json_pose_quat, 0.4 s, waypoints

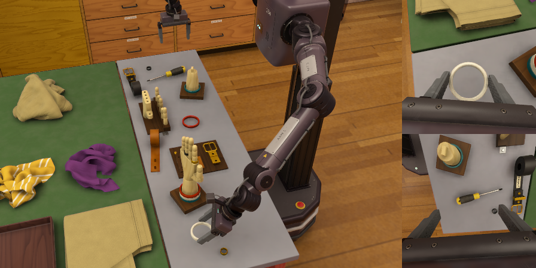R 424 -300 223, 0 0 -100, 100 1 0, 110. L 553 615 68, 59 -20 -78, -32 -95 0, 72. Camera 808 1482 1295, -20 -71 -67, -96 27 1
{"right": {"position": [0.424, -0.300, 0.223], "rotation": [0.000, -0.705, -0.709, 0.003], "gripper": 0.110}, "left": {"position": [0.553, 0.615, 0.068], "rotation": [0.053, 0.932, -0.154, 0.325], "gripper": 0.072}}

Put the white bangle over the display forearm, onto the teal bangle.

{"right": {"position": [0.423, -0.299, 0.224], "rotation": [0.001, -0.705, -0.709, 0.002]}, "left": {"position": [0.474, 0.575, 0.103], "rotation": [0.062, 0.927, -0.181, 0.323], "gripper": 0.066}}
